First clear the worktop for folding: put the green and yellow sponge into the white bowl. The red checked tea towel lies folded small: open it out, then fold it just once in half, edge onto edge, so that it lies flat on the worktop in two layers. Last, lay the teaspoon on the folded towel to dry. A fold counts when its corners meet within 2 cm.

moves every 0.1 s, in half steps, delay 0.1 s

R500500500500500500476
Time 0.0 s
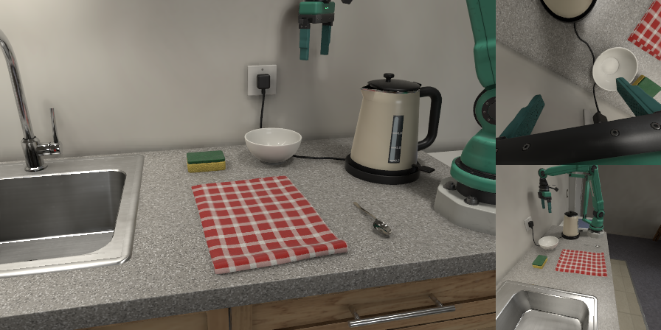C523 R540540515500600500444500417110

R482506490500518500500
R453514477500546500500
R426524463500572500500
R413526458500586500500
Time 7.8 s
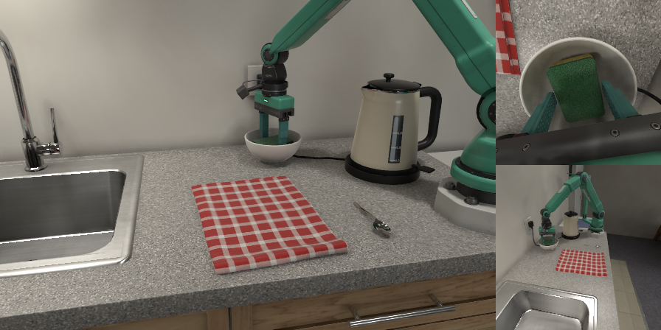C523 R513591500500600500446500584070

R486446397500504500500
R483470378500506500500
R480486369500508500500
R479496367499510498500
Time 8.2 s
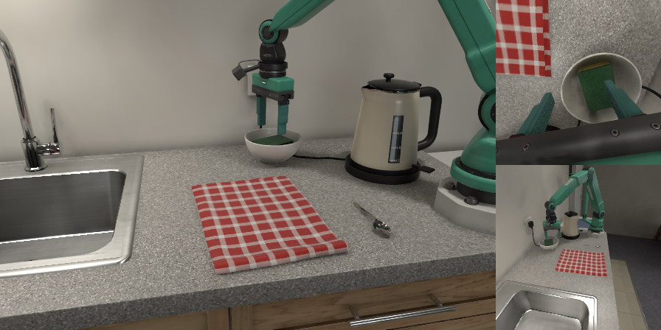C523 R510580482499600500448499586077

R480504364499512498500
R479510367500516500500
R481514366500520500500
R480516369500522500507
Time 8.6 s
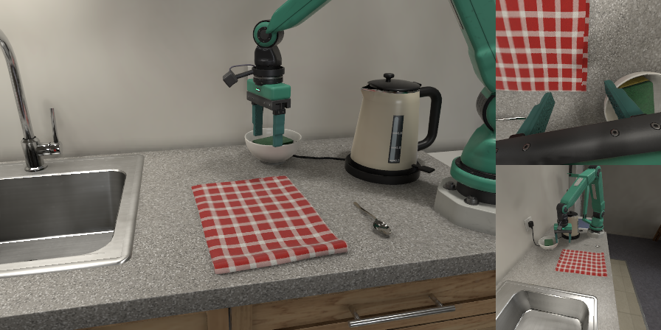C523 R507580462500600500454500589077

R480524369500522500500
R480534373500522500528
R482556383500520500500
R486572401500518500500
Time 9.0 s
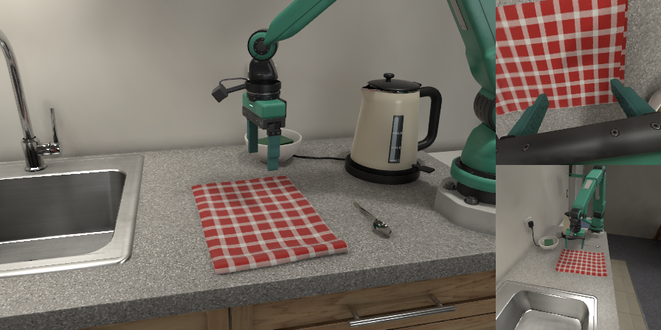C523 R504584440500600500465500594104

R491560436500512500500
R495534469
hold
hold
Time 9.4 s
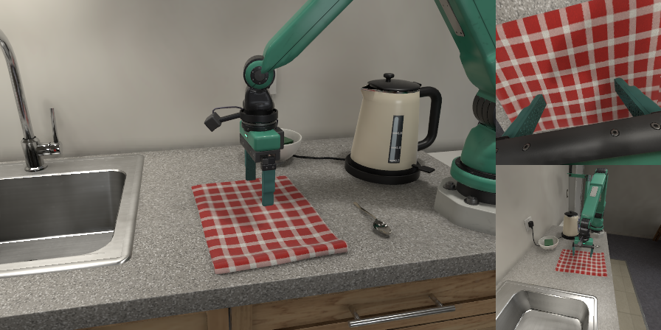C523 R502593427500600500473500596105

R500500500
R500504500
R500518500
R500536500
R500550500
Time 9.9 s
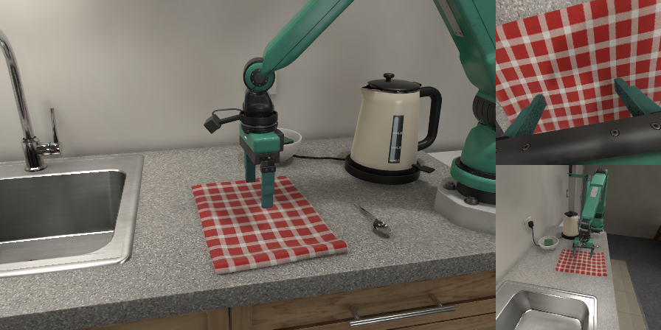C523 R502595427500600500473500596105

R501554502
R500546500
R500536500
R500520500
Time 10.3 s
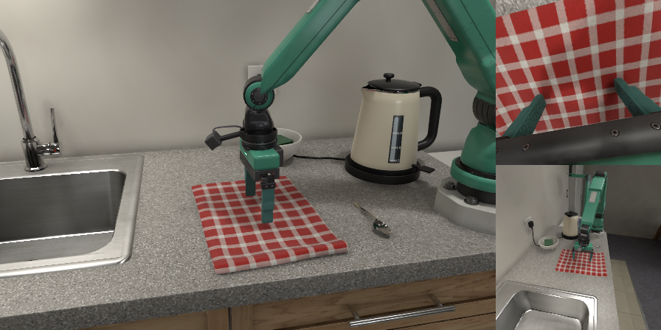C523 R502603427500600500473500596105

hold
hold
hold
R498504501500484500500
R496504500500470500500
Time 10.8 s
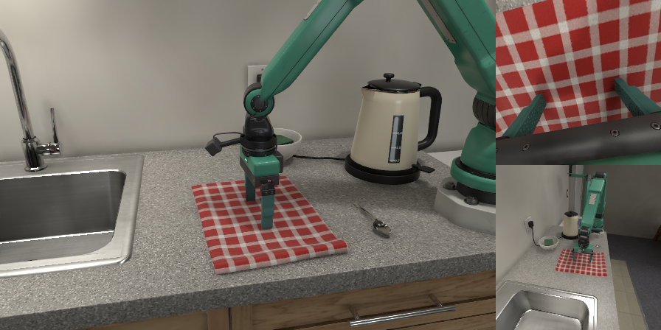C523 R502605427500600500473500596105

R491504500500456500500
R489504500500452500500
R487504499500452500500
R485504500500452500500
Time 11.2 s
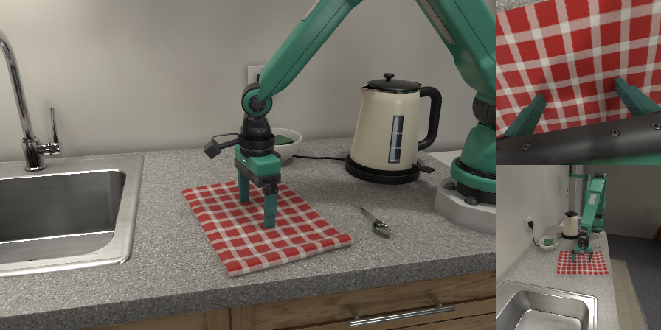C523 R501605427500600500455500589105

R485504500500452500500
R483504501500450500500
R483504501500450500500
R483504501500450500500
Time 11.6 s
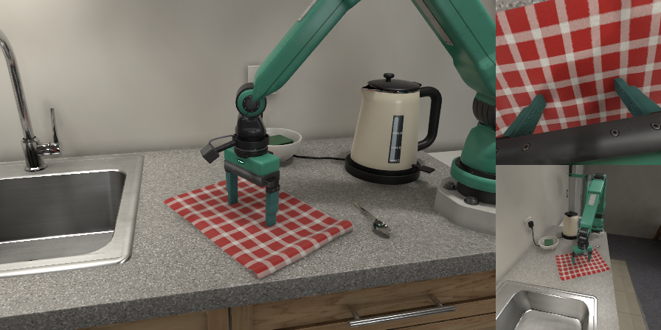C523 R498605427500600500430500571105

R486504502500450500500
R489504505500452500500
R494504505500452500500
R496504506500452500500
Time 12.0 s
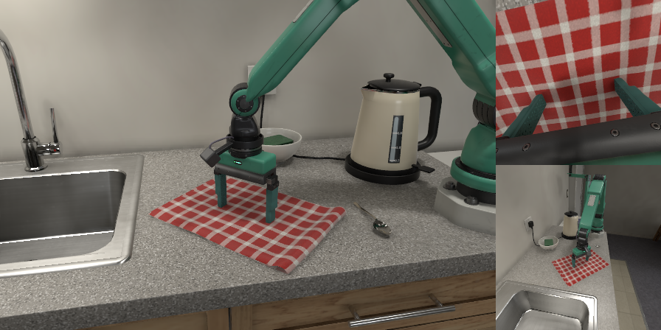C523 R495605427500600500413500549105

R499504507500450500500
R500504509500450500500
R500504509500450500500
R501504508500450500500
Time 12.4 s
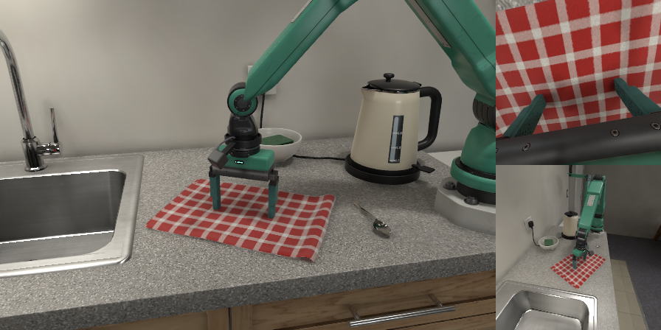C523 R495605428500600500403500526104

R501504506500450500500
R501504508500452500500
R500504509500452500500
R500504509500452500500
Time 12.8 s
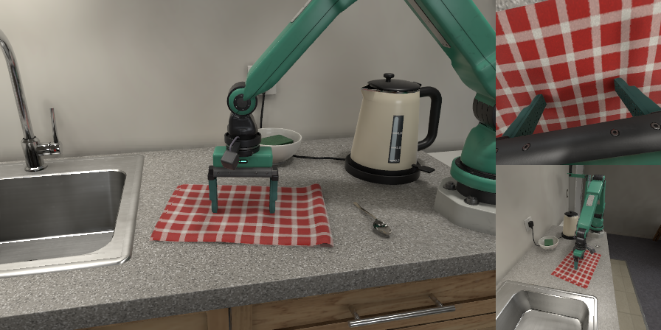C523 R495605429500600500400500495104

R500504509500450500500
R500504509500450500500
R500504509500450500500
R499504507500450500500
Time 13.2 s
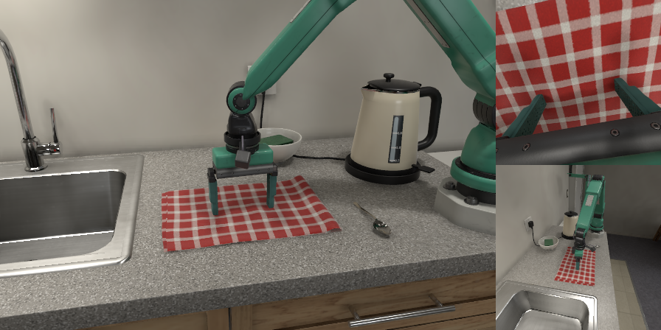C523 R494605431500600500405500468104

R499504507500450500500
R499504507500452500500
R500504509500452500500
R500504509500452500500
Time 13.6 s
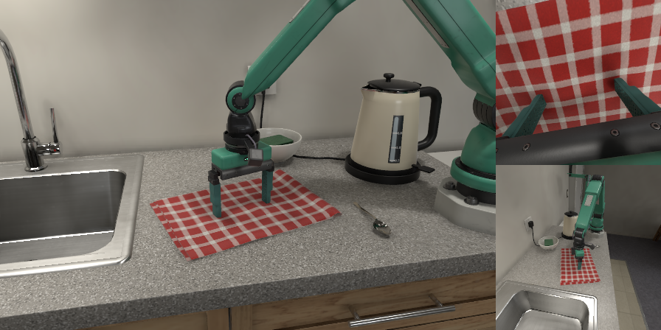C523 R494605432500600500416500446104

R500504509500450500500
R501504506500450500500
R501504506500450500500
R501504506500450500500
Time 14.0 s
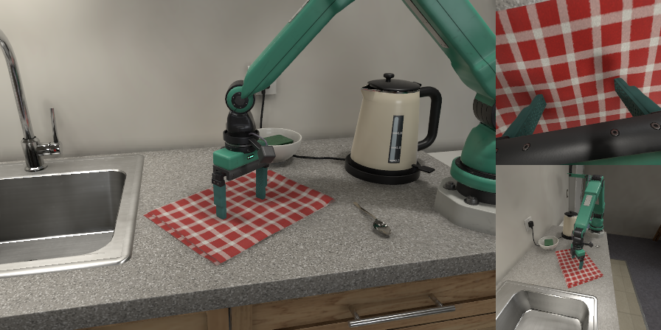C523 R494605433500600500437500422104

R499504507500452500500
R499504507500452500500
R501504506499452498500
R500504504499450498500
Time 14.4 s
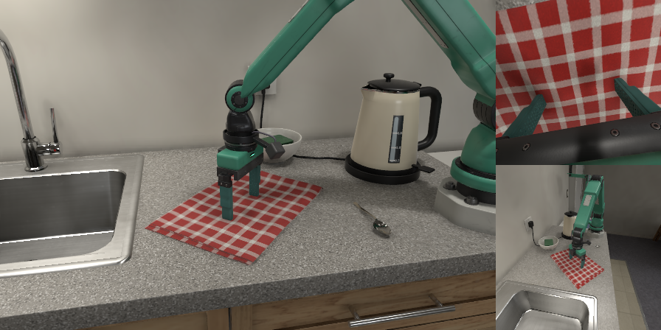C523 R494605434500600500457500410104

R502504504500450500500
R502504504500450500500
R502504504500450500500
R501504502500450500500
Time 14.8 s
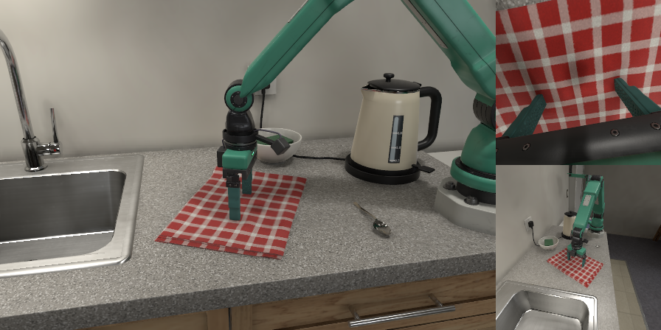C523 R494605435500600500488500401104

R501504502500450500500
R501504502500454500500
R501504502499466498500
hold
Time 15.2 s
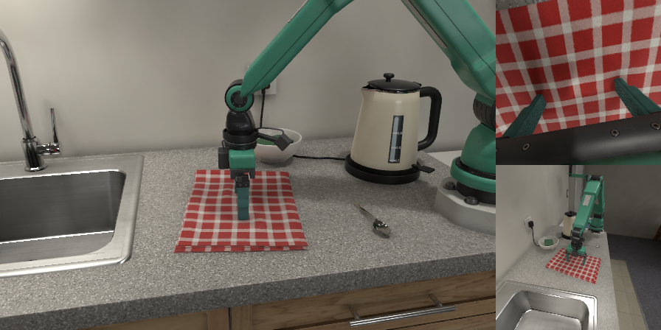C523 R493605435500600500515500401104

R502504499
R502504499500498500500
hold
hold
hold
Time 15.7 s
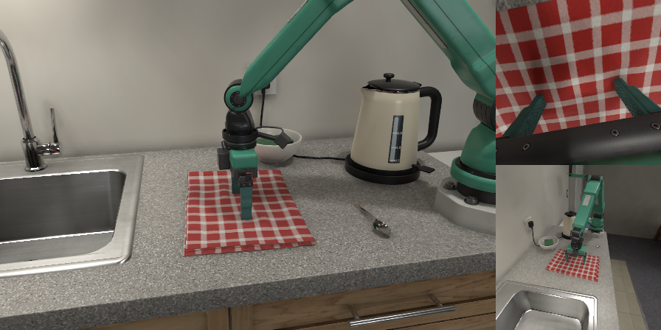C523 R493605435500600500519500402104

R497504497
R474504490500496500500
R448504482500494500500
R426504476500492500500
R417504476500492500500
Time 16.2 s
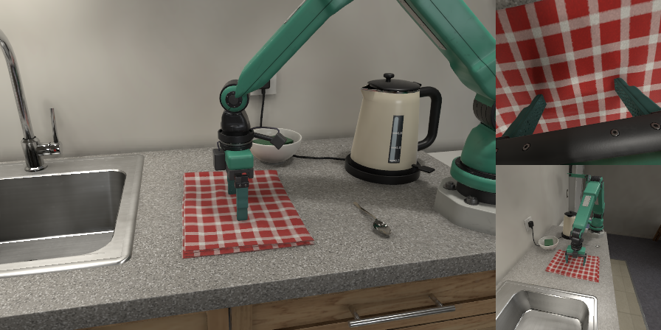C523 R488605434500600500521500402104

R414504475500492500500
R419504475500492500500
R443504482
R469504490
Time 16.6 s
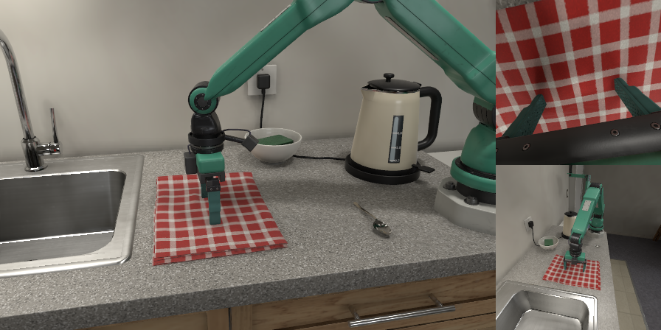C523 R475605429500600500526500403104

hold
hold
hold
R499480498500498500490
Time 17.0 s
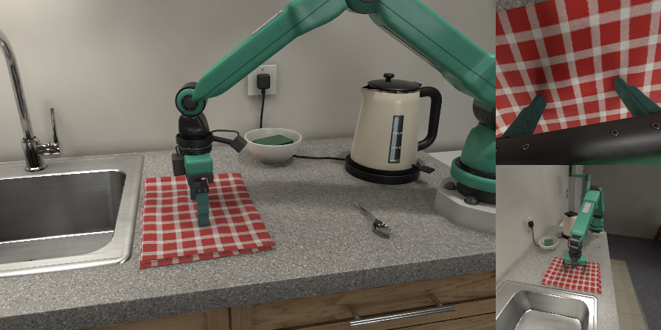C523 R472605429500600500526500403104

R496458491500500500490
R483448466500500500490
R469456435500504500460
R460472411500504500460
